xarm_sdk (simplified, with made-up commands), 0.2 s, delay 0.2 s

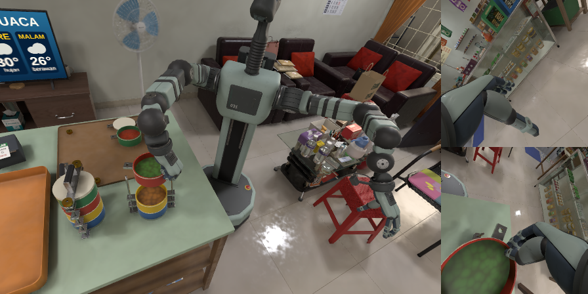R 623 -153 257, -5 -35 -94, 12 93 -35, 0, tips 12 32 104, 18 42 104, 4 42 105, -8 36 47. L 541 519 226, 5 3 -100, -76 -65 -5, 81, tips 13 10 103, 18 -89 104, 3 -89 105, -11 -90 102. Base. Camera 1041 44 810, -74 -8 -67, -24 96 15
right.set_servo_cartesian([623.3, -152.5, 257.0, -159.2, -0.3, 172.7])
right.set_gripper_position(0)
right.move_thumb(12.3, 31.8, 103.9)
right.move_index(18.2, 42.4, 104.0)
right.move_middle(4.4, 42.0, 105.2)
right.move_ring(-8.2, 36.4, 47.0)
left.set_servo_cartesian([541.3, 519.2, 226.1, -177.0, -0.6, -49.8])
left.set_gripper_position(850)
left.move_thumb(12.6, 10.3, 103.3)
left.move_index(17.7, -89.0, 104.3)
left.move_middle(3.4, -89.5, 105.3)
left.move_ring(-10.6, -90.1, 102.1)
base.move(0.0, 0.0, 0.0)

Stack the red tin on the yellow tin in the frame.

right.set_servo_cartesian([622.8, -153.2, 246.5, -159.0, -0.2, 172.6])
right.move_thumb(11.3, 52.7, 94.0)
right.move_index(17.3, 34.4, 100.4)
right.move_middle(3.9, 29.6, 98.1)
right.move_ring(-8.2, 36.5, 47.0)
left.set_servo_cartesian([540.8, 518.6, 226.7, -176.9, -0.6, -49.8])
base.move(-0.1, -0.1, 0.0)
